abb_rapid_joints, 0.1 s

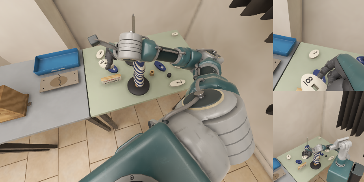R joints 37 56 -39 138 35 -85 95, 476 -125 249, 21 43 -88, 91 -42 1, 28, tips 15 17 124, 15 75 125, 7 45 62, -10 42 56, -22 42 51. Torso joints 713. Base. Head -34 63. Camera 105 -40 654, 37 -25 -89, -57 -82 0
MoveAbsJ [37.1,55.5,-39.2,137.6,35.2,-85.4,94.7], vmax, fine, tool0;
g_MoveTo 27.9;
Set_thumb [15.0,16.9,123.9];
Set_index [14.7,74.5,125.2];
Set_middle [6.7,45.1,62.3];
Set_ring [-10.3,42.1,56.3];
Set_little [-21.9,41.6,50.7];
Set_torso [713.1];
Set_base [0.0,0.0,0.0];
Set_head [-34.5,63.1];

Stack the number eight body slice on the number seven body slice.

MoveAbsJ [42.4,61.7,-33.8,129.6,52.9,-75.8,79.2], vmax, fine, tool0;
g_MoveTo 12.6;
Set_thumb [17.2,37.0,119.9];
Set_index [16.6,54.9,120.2];
Set_middle [6.7,44.3,62.8];
Set_ring [-10.5,42.3,56.0];
Set_little [-21.5,41.6,50.6];
